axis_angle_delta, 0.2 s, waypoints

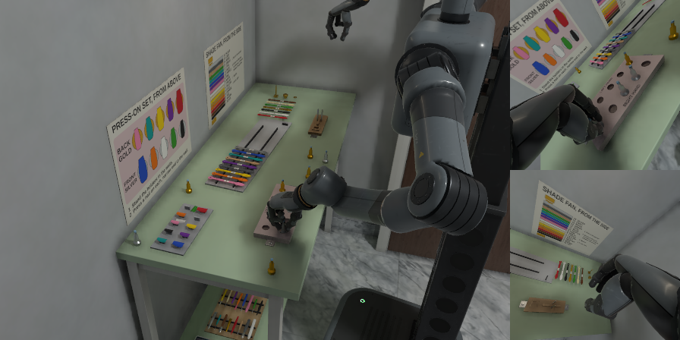R 437 -423 353, -1 0 -100, 97 -25 0, 22, tips 17 28 124, 25 66 125, 6 66 124, -13 40 66. L 333 268 37, 6 -1 -100, -98 20 -6, 4, tips 17 -36 123, 24 -56 125, 6 -57 125, -14 -42 57. Base. Camera -5 1107 790, 38 -75 -54, -89 -45 0

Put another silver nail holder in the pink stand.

right position: 0.0 0.0 0.0; gripper: 2.2; thumb: 0.0 -0.1 0.0; index: 0.0 0.0 0.0; middle: 0.0 0.0 0.0; ring: 0.0 0.0 0.0
left position: 0.0 0.0 0.0; gripper: 0.6; thumb: 0.0 0.0 0.0; index: 0.0 -0.2 0.0; middle: 0.0 -0.2 0.0; ring: 0.0 0.1 0.0
base: 0.0 0.0 0.0
